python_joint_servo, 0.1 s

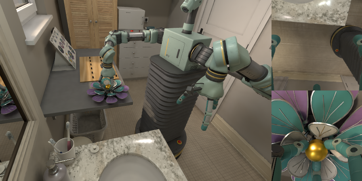R joints 86 23 -92 87 -127 105 53, 537 -97 71, -1 -1 -100, -93 38 0, 36, tips 0 -26 145, 22 12 146, -24 14 146. L joints 114 78 -87 104 -141 152 -101, 373 477 275, 0 0 -100, 40 -91 0, 142, tips 0 82 147, 71 -41 147, -71 -41 147. Torso joints 347. Base. Camera 818 707 645, -44 -69 -58, -87 48 9
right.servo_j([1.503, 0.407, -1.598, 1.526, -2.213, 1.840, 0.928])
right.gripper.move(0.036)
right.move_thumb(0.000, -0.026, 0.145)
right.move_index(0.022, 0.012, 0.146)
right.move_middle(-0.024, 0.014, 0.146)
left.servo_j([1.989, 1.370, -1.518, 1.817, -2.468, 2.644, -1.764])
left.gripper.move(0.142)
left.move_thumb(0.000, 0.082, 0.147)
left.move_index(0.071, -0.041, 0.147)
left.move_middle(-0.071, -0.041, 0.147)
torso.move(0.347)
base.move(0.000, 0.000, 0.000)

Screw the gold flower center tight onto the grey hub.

right.servo_j([1.505, 0.407, -1.598, 1.527, -2.213, 1.841, 0.927])
right.gripper.move(0.020)
right.move_thumb(0.000, 0.000, 0.131)
right.move_index(-0.012, -0.008, 0.123)
right.move_middle(0.009, -0.005, 0.123)
left.servo_j([1.989, 1.371, -1.518, 1.818, -2.468, 2.645, -1.764])
